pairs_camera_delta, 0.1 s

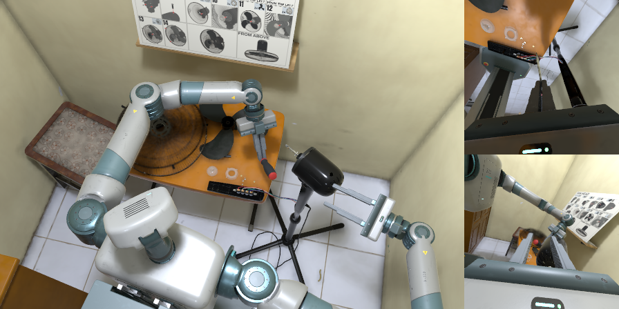R 299 124 1265, -84 -42 34, 47 -88 8, 47. L 107 7 1525, 17 81 55, 95 -28 12, 4. Base. Camera 2259, -3 -44 -90

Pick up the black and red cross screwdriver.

R: position x=-71 y=-18 z=-28 rotation rx=+9.6 ry=+3.9 rz=-17.8 grip=+4 | L: position x=-28 y=+28 z=-81 rotation rx=-17.0 ry=-15.5 rz=-3.1 grip=-4 | base forward=+0 left=+0 turn_left=+0.0
